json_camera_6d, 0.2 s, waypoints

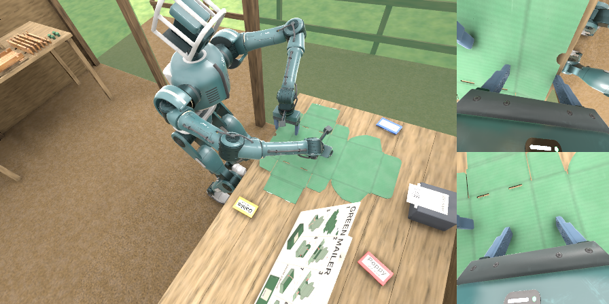R 403 -15 1083, 45 1 89, 83 35 -43, 89. L 276 -108 1160, 20 57 79, -83 -33 44, 87. Base. Camera 1744, -16 -57 -80
{"right": {"position": [0.403, -0.015, 1.083], "rotation": [0.318, -0.936, -0.151, 0.833, 0.352, -0.426], "gripper": 0.089}, "left": {"position": [0.276, -0.108, 1.160], "rotation": [-0.516, 0.751, -0.413, -0.834, -0.328, 0.444], "gripper": 0.087}, "base": [0.000, 0.000, 0.000]}

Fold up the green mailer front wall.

{"right": {"position": [0.400, -0.006, 1.098], "rotation": [0.325, -0.938, -0.124, 0.840, 0.346, -0.418], "gripper": 0.090}, "left": {"position": [0.285, -0.114, 1.138], "rotation": [-0.513, 0.751, -0.416, -0.832, -0.316, 0.456], "gripper": 0.086}, "base": [0.000, 0.000, 0.000]}
